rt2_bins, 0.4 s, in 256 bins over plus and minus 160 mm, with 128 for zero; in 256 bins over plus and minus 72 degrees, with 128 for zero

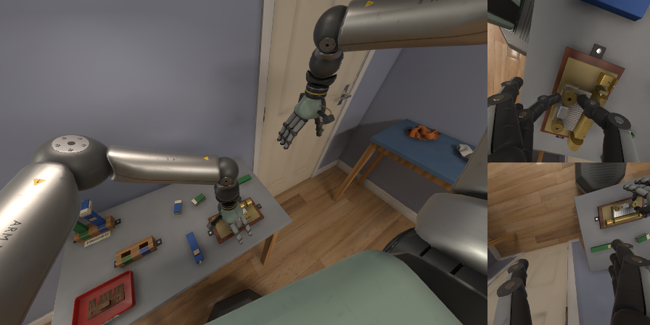R 502 -379 351, 0 0 -100, 0 100 0, 126, tips 0 -75 145, 23 74 147, 0 74 147, -23 74 147. L 416 -77 63, -1 0 -100, 90 43 0, 24, tips 0 22 144, 23 -77 145, 0 -20 146, -23 -82 144. Base. Camera 132 -30 696, 66 -24 -71, -34 -94 0

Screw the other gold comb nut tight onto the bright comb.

0 128 128 128 128 128 128 0 128 128 128 128 128 128 128 128 128 128 128 128 129 128 131 129 127 207 207 128 128 128 128 119 123 128 127 128 128 120 124 128 128 128
